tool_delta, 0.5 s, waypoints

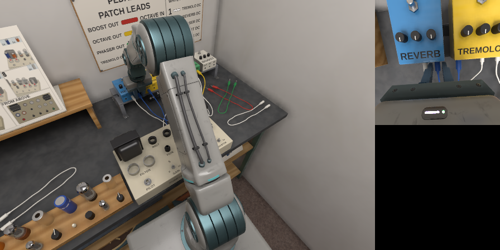R -223 563 661, -15 97 20, 83 1 55, 23. Base. Head -30 50. Camera 665, 0 76 65, 100 0 0

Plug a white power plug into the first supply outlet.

R497493480500501498500 B500500500
